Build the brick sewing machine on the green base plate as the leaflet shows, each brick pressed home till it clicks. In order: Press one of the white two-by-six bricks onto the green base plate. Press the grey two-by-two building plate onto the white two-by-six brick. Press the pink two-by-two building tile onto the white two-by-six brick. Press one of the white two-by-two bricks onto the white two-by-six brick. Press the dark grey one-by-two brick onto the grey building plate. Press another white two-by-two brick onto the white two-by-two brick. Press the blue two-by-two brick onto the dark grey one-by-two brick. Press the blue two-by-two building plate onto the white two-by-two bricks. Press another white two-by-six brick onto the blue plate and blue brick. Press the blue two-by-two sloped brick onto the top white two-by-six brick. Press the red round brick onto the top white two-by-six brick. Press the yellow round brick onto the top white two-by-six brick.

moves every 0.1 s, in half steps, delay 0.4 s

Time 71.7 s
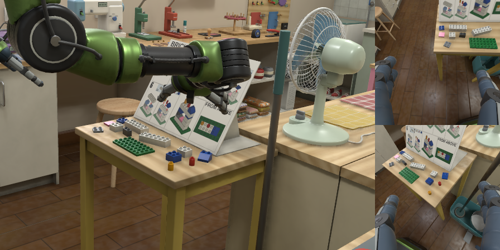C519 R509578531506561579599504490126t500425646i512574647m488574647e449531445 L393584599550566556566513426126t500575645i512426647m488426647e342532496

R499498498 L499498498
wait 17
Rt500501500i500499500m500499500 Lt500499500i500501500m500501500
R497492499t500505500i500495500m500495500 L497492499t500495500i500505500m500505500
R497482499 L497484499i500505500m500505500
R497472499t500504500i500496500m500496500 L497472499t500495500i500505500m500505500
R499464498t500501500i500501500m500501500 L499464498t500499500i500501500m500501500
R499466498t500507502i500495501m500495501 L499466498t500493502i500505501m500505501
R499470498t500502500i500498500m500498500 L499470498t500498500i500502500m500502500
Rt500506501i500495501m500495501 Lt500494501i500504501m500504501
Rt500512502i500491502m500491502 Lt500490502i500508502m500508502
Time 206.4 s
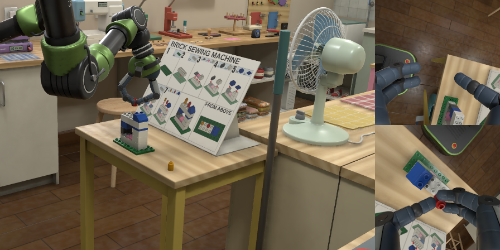C519 R469604603479598501402479505004t500490629i512507629m488513631e441565523 L417587613480591535563485576049t500534631i512468632m488468632e335565582

hold
hold
hold
R501502497508500497500
R503502497511502496500
R503504497511502496500
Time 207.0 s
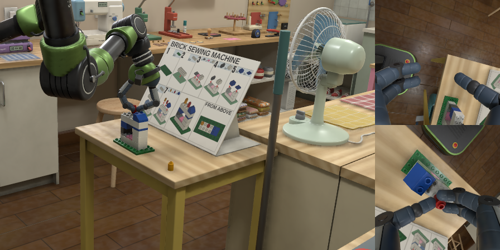C519 R469609603479598501402479505004t500490629i512507629m488513631e440565522 L417587613480591535563485576049t500534631i512468632m488468632e335565582

hold
R501504497
R499506498
R499506498
R499506498
R499506498
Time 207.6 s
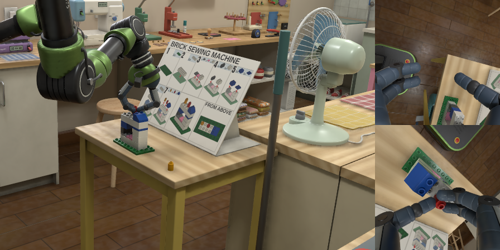C519 R470610603481598506402481505004t500490629i512507629m488513631e440566519 L417587613480591535563485576049t500534631i512468632m488468632e335565582

R499506498
R499508498
R499510496
R499510496
R499510496t500506498i500498500m500489494
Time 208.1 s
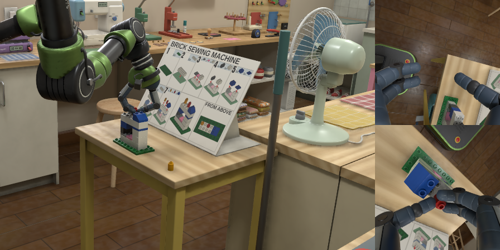C519 R470611603481598507402481505004t500490629i512507629m488513631e439566519 L417587613480591535563485576049t500534631i512468632m488468632e335565582

hold
hold
R499506496
R499504498t500504498i500499500m500492496
R499502498t500501500m500497499
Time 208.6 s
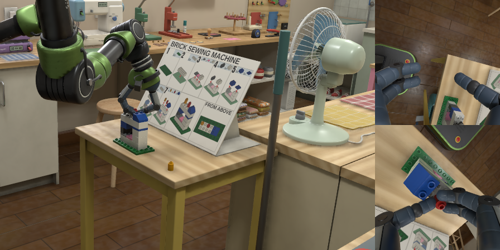C519 R470612603481598507402481505003t500490628i512507629m488513630e439566519 L417587613480591535563485576049t500534631i512468632m488468632e335565582

R499500498t500499500i500501500m500501500
Rt500498500i500502500m500502500
Rt500496500i500504500m500503500
Rt500496500i500504500m500503500
Ri500504500m500503500
Ri500503500
Rt500501500i500499500m500498500
R499492498t500500501i500501501m500496500
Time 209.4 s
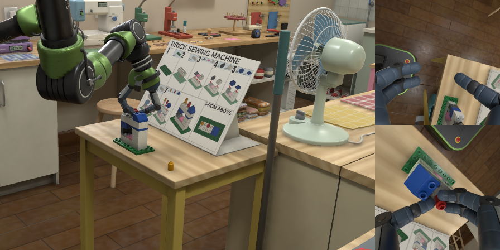C519 R470612603481598507402481505009t500487629i512510629m488516631e439566519 L417587613480591535563485576049t500534631i512468632m488468632e335565582

R499484498i500501501
R499472498i500502501
R500462496t500496500i500506501m500503500
R507456485t500495500m500504500
R517456470500502500500i500505500
R531468452498506501500
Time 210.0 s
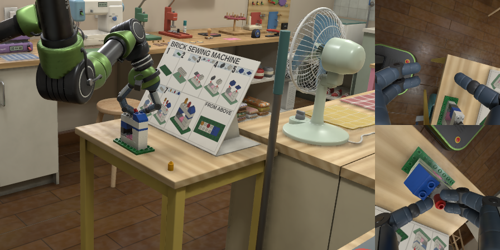C519 R470611603481598507402481505012t500485629i512513630m488516631e439566519 L417587613480591535563485576049t500534631i512468632m488468632e335565582

R543482437498508501500
R551502424496510501500
R556520415496510501500
R558532415496510500500
R558542415496510500500
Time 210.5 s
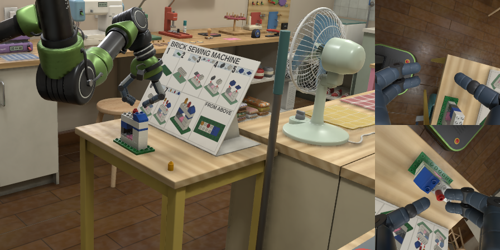C519 R473603599481598507402481506021t500480630i512519631m488519631e440567517 L417587613480592535563485576049t500534631i512468632m488468632e335565582

R557548413496510500500
R557552413496510500500
R555552418497510499500
R551552424497510499500
R542550435497508499500
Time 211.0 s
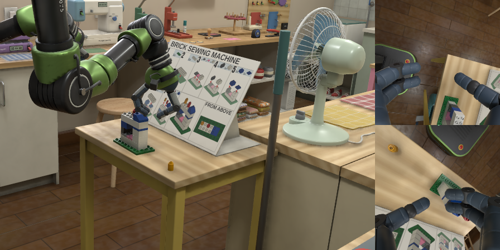C519 R484607582481598506403480514022t500480630i512519630m488519631e439568507 L417587613480591535563485576049t500534631i512468632m488468632e335565582

R533548450497506499500
R519542470
R507536485
R500526496
R499518498
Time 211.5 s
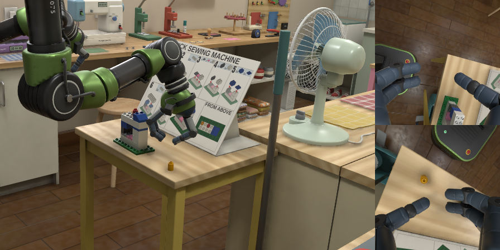C519 R496618565480598505404480521022t500480630i512519630m488519631e436569500 L417587613480591535563485576049t500534631i512468632m488468632e335565582

hold
R497504499
hold
hold
hold
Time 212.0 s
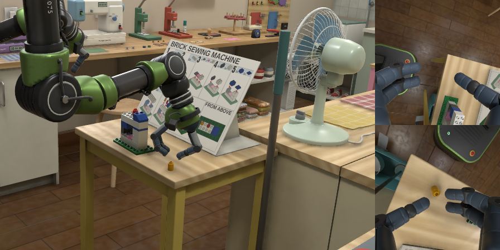C519 R498625561481598505405480523022t500480630i512519630m488519631e435569498 L417587613480591535563485576049t500534631i512468632m488468632e335565582

R497506497
R497516497
R496528495
R497534497t500505500i500496500m500495500
R497532499i500495500
R497522499t500505500m500495500
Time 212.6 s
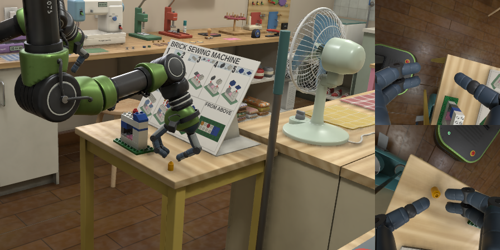C519 R498627561481598504405480523022t500480630i512519630m488519631e435569498 L417587613480591535563485576049t500534631i512468632m488468632e335565582

Rt500505500i500495500m500494500
R499504498t500505500i500495500m500495500
R499500498t500501500i500495500m500499500
Ri500495500m500500499
Rt500499499i500495500
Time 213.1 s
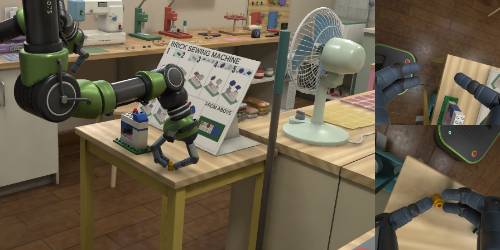C519 R498633561481598504405480523013t500485630i512515630m488514631e434569498 L417587613480591535563485576049t500534631i512468632m488468632e335565582

Ri500495500
Rt500502499i500500499m500498499
Rt500506497i500499498m500496498
Rt500507497i500498498m500495498
hold
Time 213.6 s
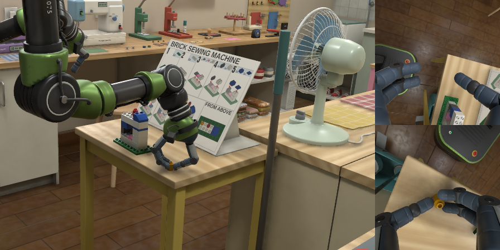C519 R498633561481598504405480523008t500486630i512508631m488513631e434569498 L417587613480591535563485576049t500534631i512468632m488468632e335565582

hold
Ri500497499m500494498
R498496501m500494497
R498494501
R499488498
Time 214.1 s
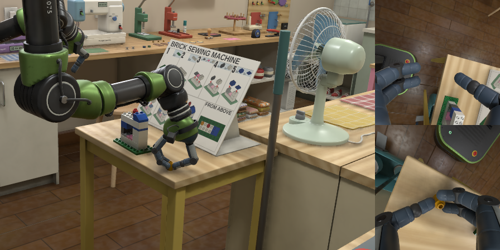C519 R498633561481598504405480523005t500488629i512507630m488513631e434569498 L417587613480591535563485576049t500534631i512468632m488468632e335565582

R499482498m500493497
R499474498t500505498
R497464499t500505497
R496458501
R488450515500498500500
R478446532500496500500
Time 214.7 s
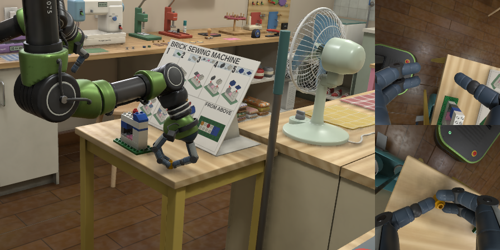C519 R498632561481598505405480523004t500488629i512507630m488513631e434569498 L417587613480591535563485576049t500534631i512468632m488468632e335565582

R462440552500494500500
R447438571500492500500
R437436585500492500500
R432434593501490502500t500506497i500497498m500492496
R429434596501490502500i500496498
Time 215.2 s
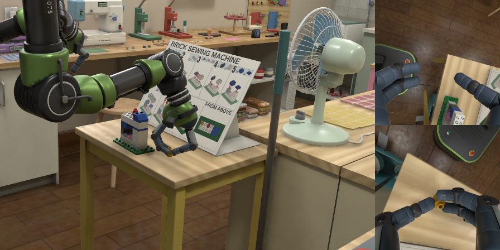C519 R496623563481598504404481522004t500489629i512507630m488513631e435569498 L417587613480591535563485576049t500534631i512468632m488468632e335565582

R430436598501490502500t500507497
R430442598501490502500m500492495
R429452596501490502500
R429466592500490504500
R436480586501490502500
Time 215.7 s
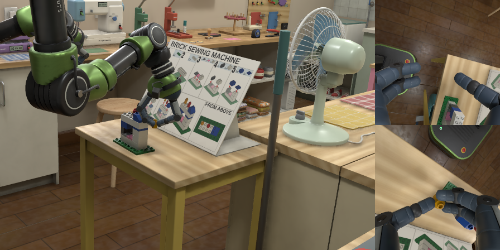C519 R484609581481598503403481515004t500489629i512506630m488513631e439568507 L417587613480591535563485576049t500534631i512468632m488468632e335565582

R447494571501492502500
R460508553501494502500
R476520532
R488528515
R496534501
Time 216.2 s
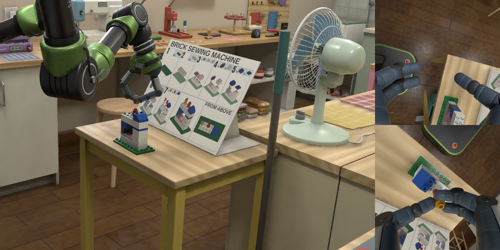C519 R471600600480598502402480509003t500489629i512505629m488513631e441565523 L417587613480591535563485576049t500534631i512468632m488468632e335565582

R499536498
R500530496
R499522498t500506497i500498499m500490495
hold
hold
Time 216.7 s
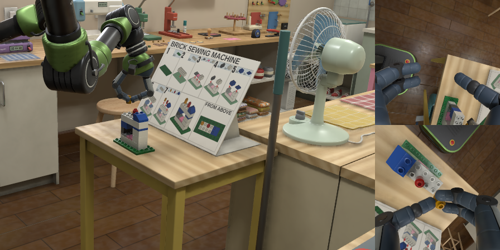C519 R464604610479598501402479506003t500489629i512505629m488513631e440563528 L417587613480591535563485576049t500534631i512468632m488468632e335565582

hold
hold
hold
R503500497508500497500
R504500494513500495500
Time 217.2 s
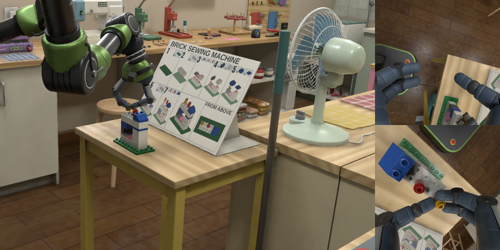C519 R464609610479598501402479506003t500489629i512505629m488513631e440564527 L417587613480591535563485576049t500534631i512468632m488468632e335565582

R504502494
R502502495508502497500
R501504497
R500504500
R500506500
Ri500499500m500490494
R499506498
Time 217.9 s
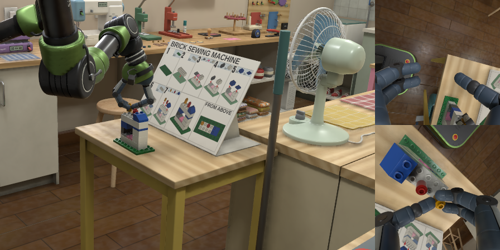C519 R465609610481598507402481505003t500489629i512505629m488513631e439565524 L417587613480591535563485576049t500534631i512468632m488468632e335565582

R499506496
R499508496
R499510496
R499510496
R499510496
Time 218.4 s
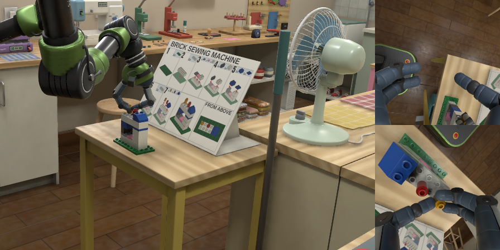C519 R465611610482598507402481505003t500489629i512505630m488513631e439565523 L417587613480591535563485576049t500534631i512468632m488468632e335565582

hold
hold
hold
R499506496
R499504496t500504499m500492496
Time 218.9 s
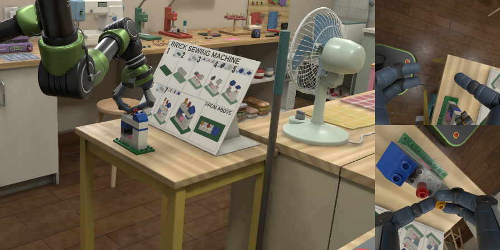C519 R465612610482598508402481505003t500489628i512505629m488513630e439565523 L417587613480591535563485576049t500534631i512468632m488468632e335565582

R499502496t500501500m500497499
R499500496t500499500i500501500m500501500
Rt500498500i500502500m500502500
Rt500497500i500504500m500503500
Rt500496500i500505500m500504500
Rt500496500
Ri500504501
Rt500501500i500504501m500497500
R499494498m500496500
R499486498t500501501
R499474498
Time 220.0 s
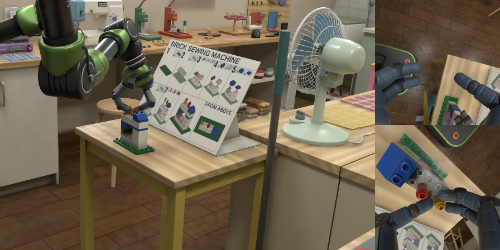C519 R465612610482598507402481505012t500485629i512510629m488518631e439565523 L417587613480591535563485576049t500534631i512468632m488468632e335565582

R499464496t500495501i500505501m500503500
R500454489t500487500i500514500m500512499
R501448478t500479505i500521505m500521505
R502444470t500478513i500522513m500522513
R501444463t500485513
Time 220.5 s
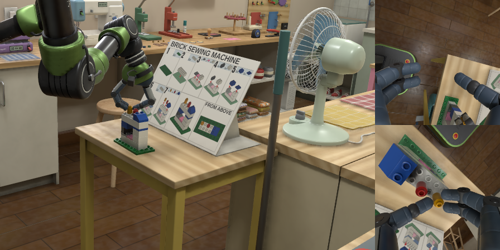C519 R465609610482598507402481505012t500485629i512514630m488515631e439565523 L417587613480591535563485576049t500534631i512468632m488468632e335565582

R502448454
R502454448t500495504i500505504m500505504
R504464441m500503502
R502476437
R504486435
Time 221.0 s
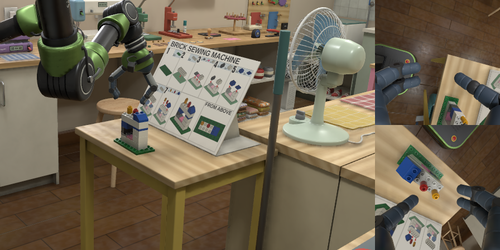C519 R465598605482598508402481505063t500460642i512539643m488540643e439566522 L417587613480591535563485576049t500534631i512468632m488468632e335565582

R503494433
R504498435
R502498437
R503498439
R502498442
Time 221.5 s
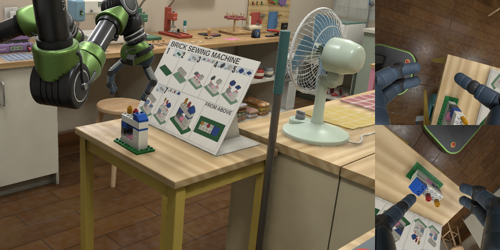C519 R466592592482598508402481505070t500456644i512543645m488543645e438568513 L417587613480591535563485576049t500534631i512468632m488468632e335565582

R501500446
R501500455
R501500463
R501500468
R501500478
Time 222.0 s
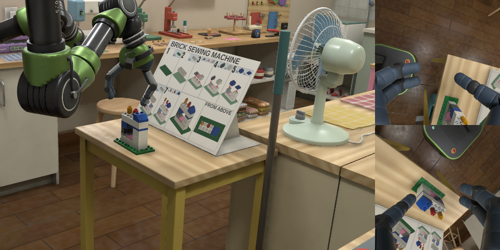C519 R467592579482598508402481505071t500456644i512543645m488543645e435569502 L417587613480591535563485576049t500534631i512468632m488468632e335565582

hold
hold
R499498498
hold
hold
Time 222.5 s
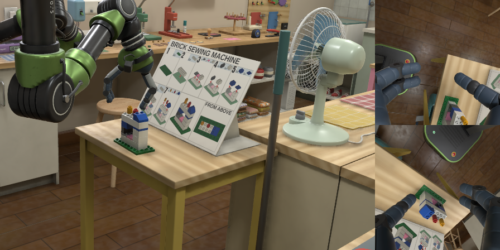C519 R467592572482598508402481505071t500456644i512543645m488543645e433569495 L417587613480591535563485576049t500534631i512468632m488468632e335565582

hold
hold
hold
hold
hold
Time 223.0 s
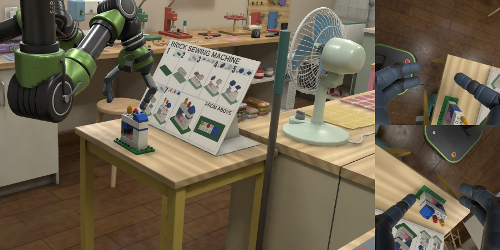C519 R467592572482598507402481505071t500456644i512543645m488543645e432569495 L417587613480591535563485576049t500534631i512468632m488468632e335565582

hold
hold
hold
hold
hold
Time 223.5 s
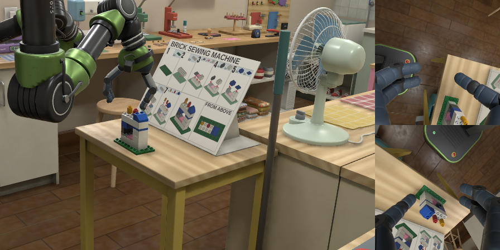C519 R467592572482598507402481505071t500456644i512543645m488543645e432569495 L417587613480591535563485576049t500534631i512468632m488468632e335565582

done
